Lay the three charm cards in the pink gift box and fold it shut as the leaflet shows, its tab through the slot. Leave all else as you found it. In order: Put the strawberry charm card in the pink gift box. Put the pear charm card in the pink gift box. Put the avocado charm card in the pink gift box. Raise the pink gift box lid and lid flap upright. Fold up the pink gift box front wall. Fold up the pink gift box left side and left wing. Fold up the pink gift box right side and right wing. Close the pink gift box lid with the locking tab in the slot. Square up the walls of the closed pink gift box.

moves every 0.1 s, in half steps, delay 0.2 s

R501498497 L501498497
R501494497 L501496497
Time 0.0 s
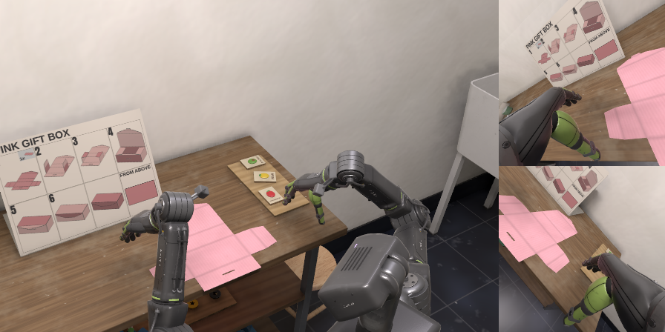C537 R549763550500600500424500565096t515488623i521606624m504606625r487607622l472604602e622766548 L452760507500600500576500436096t515512623i521394624m504394625r487393622l472396602e471768440

R501486497e500490500 L501488497e500490500
R501478497e502478499 L501476497e500478500
R501468497e502468499 L500466496e500468500
R500458496e498464501 L500460496e501462502
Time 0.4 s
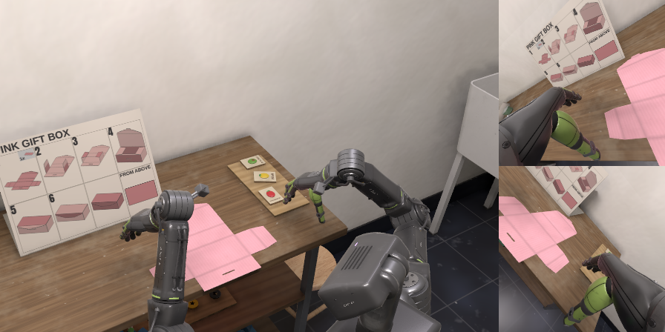C537 R549761550500600500424500565096t515488623i521606624m504606625r487607622l472604602e622765548 L452758507500600500576500436096t515512623i521394624m504394625r487393622l472396602e472767440

R500450496e494460501 L501452497e501456502
R499450498e494458501 L501450497e502454503
R499456498e498460501 L501456497e501458502
R501462497e500466500 L501464497e500464500
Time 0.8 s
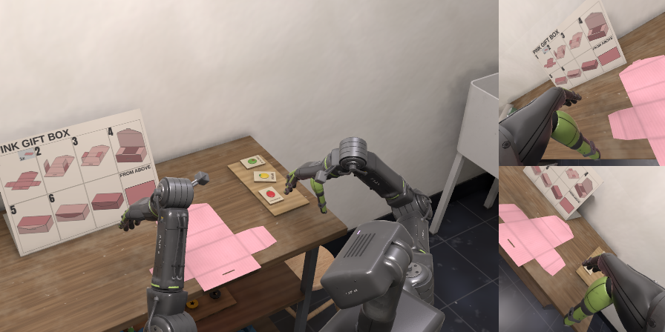C537 R549752550500600500424500565096t515488623i521606624m504606625r487607622l472604602e621757548 L452749507500600500576500436096t515512623i521394624m504394625r487393622l472396602e472758440

R501460497e502464499 L499462498e500464500
R500460496e503462498 L499460498e500462500
R501456497e500460500 L500456496e501458502
R501456497e500460500 L501456494e500460500
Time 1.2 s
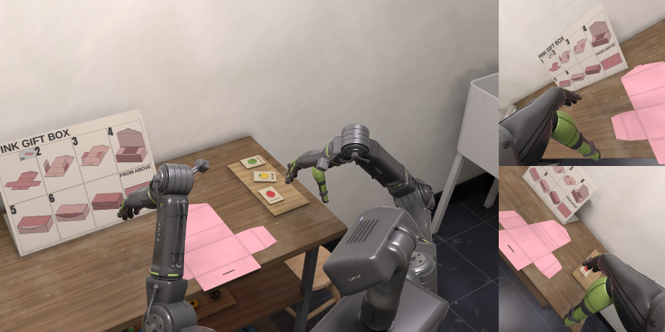C537 R549743550500600500424500565096t515488623i521606624m504606625r487607622l472604602e621749548 L452740507500600500576500436096t515512623i521394624m504394625r487393622l472396602e472749440

R500460496e502464499 L501460497e501462502
R501458497e502462499 L501460497e501460502
R501456497e502458499 L501456497e500458500
R500456496e502458499 L501456497e500458500
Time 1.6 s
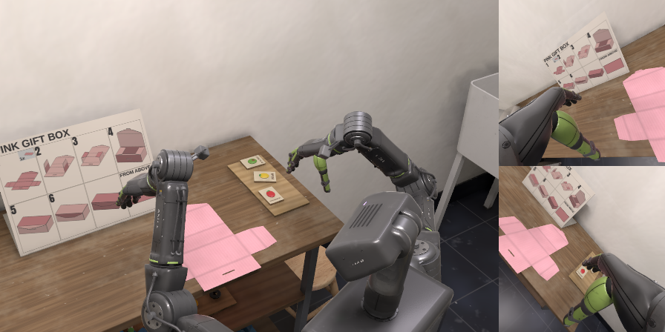C537 R549734550500600500424500565096t515488623i521606624m504606625r487607622l472604602e621740548 L452731507500600500576500436096t515512623i521394624m504394625r487393622l472396602e472740441

R500456496e502458499 L500456496e500458500
R501454497e500456500 L500454496e501456502
R501458497e502462499 L501460497e501462502
R501458497e502462499 L501460497e501462502
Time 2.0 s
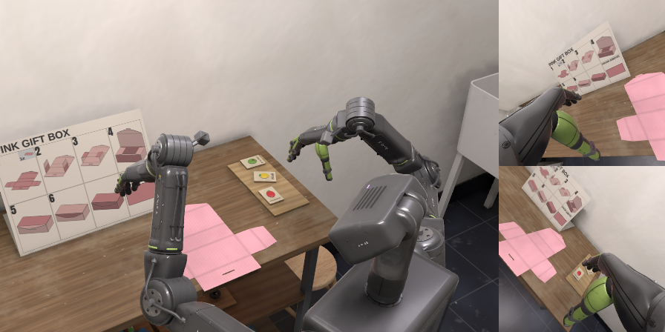C537 R549725550500600500424500565096t515488623i521606624m504606625r487607622l472604602e621730548 L452722507500600500576500436096t515512623i521394624m504394625r487393622l472396602e472731440

R501458497e502460499 L501458497e500460500
R500458496e500460500 L501458497e500458500
R500456496e500460500 L500456496e500458500
R500458496e502460499 L500458496e500460500
